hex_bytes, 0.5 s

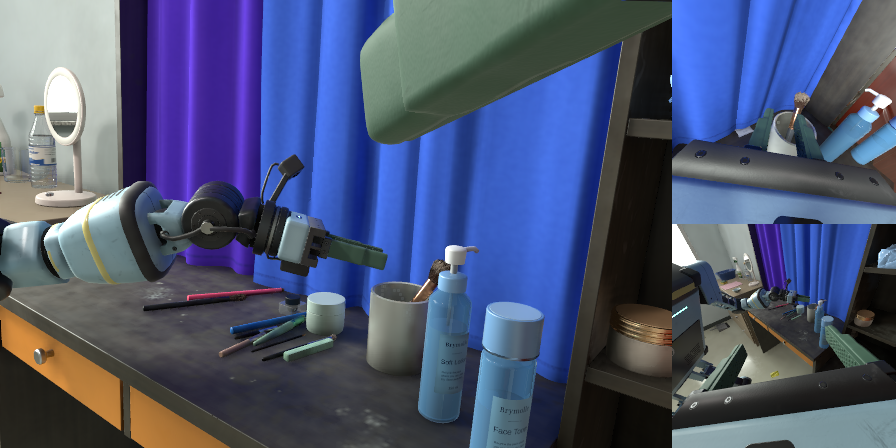R 71 -9 128, -25 27 93, 96 -8 28, 110. L 61 198 707, 97 22 5, 7 -10 -99, 30. Camera 328, 1 22 98, 100 -6 0

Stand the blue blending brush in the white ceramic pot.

80080080180080080000077B5EB655A4C4406B7C39
